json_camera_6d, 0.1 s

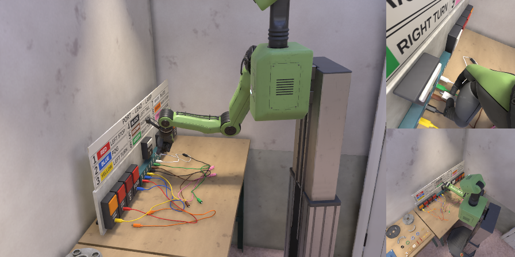R -161 130 1673, -28 95 11, 25 -4 97, 1, tips 18 35 106, 18 57 108, 7 46 62, -10 44 55. Base. Camera 877, -4 -92 -39
{"arm": {"position": [-0.161, 0.130, 1.673], "rotation": [-0.928, -0.297, 0.226, 0.249, -0.042, 0.968], "gripper": 0.001, "thumb": [0.018, 0.035, 0.106], "index": [0.018, 0.057, 0.108], "middle": [0.007, 0.046, 0.062], "ring": [-0.010, 0.044, 0.055]}, "base": [0.000, 0.000, 0.000]}

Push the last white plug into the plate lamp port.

{"arm": {"position": [-0.170, 0.128, 1.676], "rotation": [-0.948, -0.248, 0.202, 0.222, -0.056, 0.974], "gripper": 0.000, "thumb": [0.018, 0.046, 0.101], "index": [0.020, 0.047, 0.101], "middle": [0.007, 0.045, 0.061], "ring": [-0.010, 0.044, 0.055]}, "base": [0.000, 0.000, 0.000]}
